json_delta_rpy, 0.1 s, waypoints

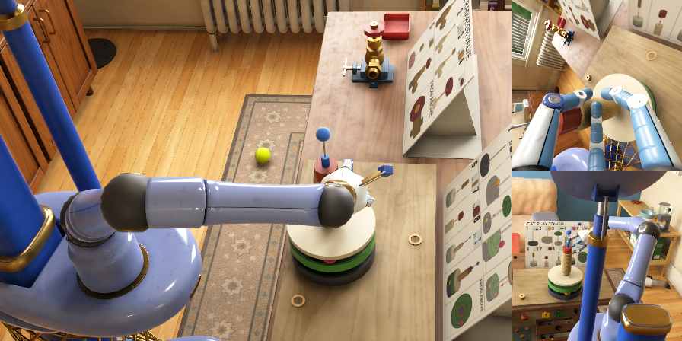R 521 214 255, -9 76 -64, 13 -63 -76, 14, tips 0 -16 147, 13 8 147, -13 7 146. Base. Camera 796 -711 1311, -32 62 -71, 93 33 -13

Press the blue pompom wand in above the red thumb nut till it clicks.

{"arm": {"position": {"x": -2.6, "y": 1.2, "z": 0.0}, "rotation": {"roll": -0.1, "pitch": -0.2, "yaw": -0.3}, "thumb": {"thumb_x": 0.0, "thumb_y": -0.2, "thumb_z": 0.0}, "index": {"index_x": 0.3, "index_y": 0.0, "index_z": -0.5}, "middle": {"middle_x": -0.3, "middle_y": 0.1, "middle_z": 0.1}}, "base": {"forward": 0.2, "left": 0.4, "turn_left": 0.0}}
